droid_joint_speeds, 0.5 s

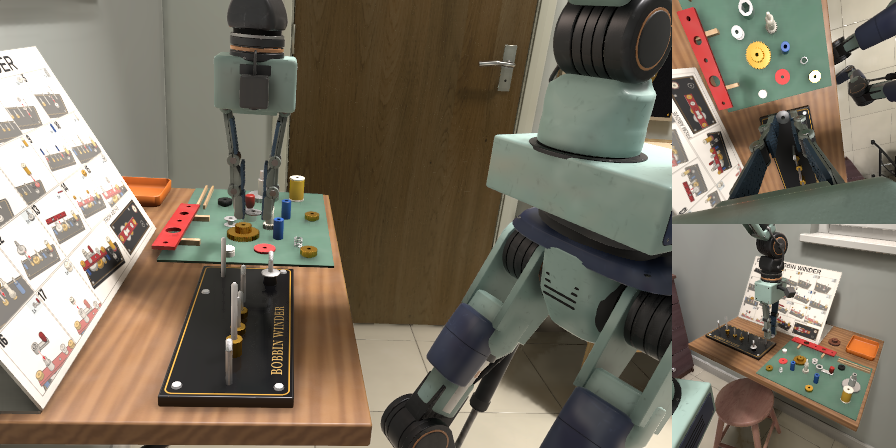R joints -5 32 -32 114 25 41 -108, 445 -158 901, 0 0 -100, -92 40 0, 21. Torso joints 360. Base. Camera 689 492 1137, -46 -81 -35, -88 47 7

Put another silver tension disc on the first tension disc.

[-0.21, -0.01, 0.08, 0.14, 0.01, -0.15, 0.23, 0.88, 0.000, 0.000, 0.000, 0.000]
